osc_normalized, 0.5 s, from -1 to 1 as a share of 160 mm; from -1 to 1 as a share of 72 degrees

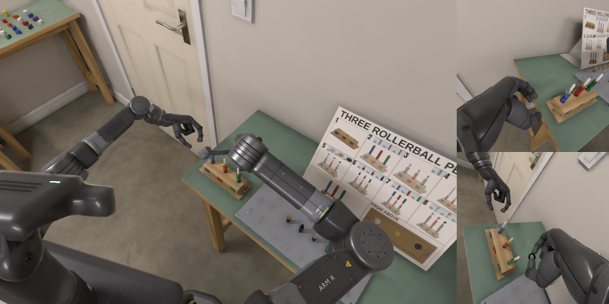R 511 -117 154, 5 1 -100, 96 27 5, 5, tips 17 32 107, 18 59 108, 6 44 67, -10 41 60, -22 41 54. L 615 89 59, -37 -56 -74, -84 54 1, 30, tips 15 -25 124, 23 -69 125, 6 -69 125, -10 -40 66, -21 -39 60. Base. Camera 17 -259 868, 57 21 -79, 29 -96 -5

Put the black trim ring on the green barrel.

[0.024, 0.042, -0.233, 0.000, -0.005, 0.064, 1.00, 0.002, 0.002, -0.005, 0.003, 0.004, 0.001, 0.000, -0.002, -0.008, -0.003, 0.003, -0.008, -0.002, 0.001, -0.006, 0.000, 0.000, 0.000, 0.000, 0.000, 0.000, 0.37, 0.000, 0.000, 0.000, 0.000, 0.000, 0.000, 0.000, 0.000, 0.000, 0.000, 0.000, 0.000, 0.000, 0.000, 0.000, 0.000, 0.000, 0.000]
